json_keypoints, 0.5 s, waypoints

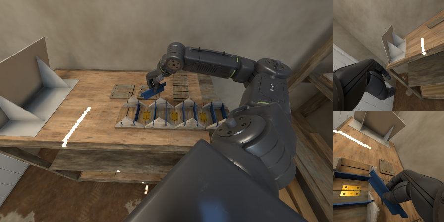R 467 -326 139, -2 3 -100, 99 16 -1, 0, tips 13 34 105, 18 48 106, 3 45 106, -10 42 102, -23 41 91. L 438 359 192, 25 -7 -97, -93 25 -26, 12, tips 12 -22 104, 12 -57 105, 5 -37 62, -8 -34 56, -18 -33 50. Base. Head -44 50. Camera 107 -54 526, 45 -44 -77, -70 -72 0
{"right": {"points": [469.3, -330.0, 259.1, 457.3, -327.7, 139.3, 477.1, -324.5, 139.1], "thumb": [13.5, 34.5, 104.6], "index": [18.0, 47.7, 105.6], "middle": [3.5, 44.8, 105.8], "ring": [-10.1, 41.7, 102.3], "little": [-22.8, 41.2, 91.4]}, "left": {"points": [408.8, 367.7, 308.4, 423.6, 363.5, 188.4, 453.2, 355.4, 196.5], "thumb": [12.0, -22.2, 104.0], "index": [12.5, -56.5, 105.2], "middle": [5.4, -36.6, 62.4], "ring": [-8.2, -33.6, 55.6], "little": [-18.1, -32.6, 50.1]}, "base": [0.0, 0.0, 0.000], "head": [-0.773, 0.880]}

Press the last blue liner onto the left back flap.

{"right": {"points": [518.3, -217.0, 259.4, 506.7, -217.7, 139.5, 520.8, -203.5, 139.8], "thumb": [12.7, 47.5, 99.6], "index": [17.4, 39.8, 102.7], "middle": [3.7, 41.5, 104.3], "ring": [-9.8, 39.9, 101.5], "little": [-22.7, 41.1, 91.4]}, "left": {"points": [409.0, 368.0, 308.2, 423.7, 363.8, 188.1, 453.5, 355.7, 196.3], "thumb": [12.1, -22.0, 104.1], "index": [12.3, -56.7, 105.1], "middle": [4.9, -36.5, 62.3], "ring": [-8.3, -33.7, 55.9], "little": [-17.9, -32.6, 50.1]}, "base": [0.0, -0.1, 0.000]}
